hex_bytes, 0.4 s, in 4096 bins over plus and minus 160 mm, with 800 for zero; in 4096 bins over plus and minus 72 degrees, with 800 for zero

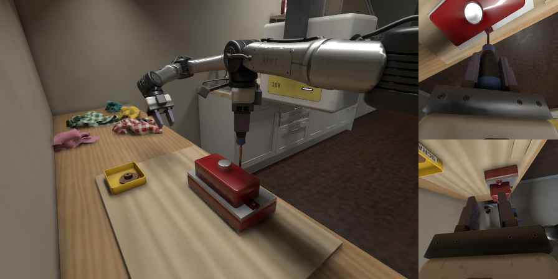R -169 252 752, 38 75 -55, 82 0 57, 34. L 81 196 546, 0 100 0, 9 0 100, 29. Base. Camera 427, -1 40 92, 100 3 0

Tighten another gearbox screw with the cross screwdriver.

800800800800800800A488028037B5800801B75FF2800800800
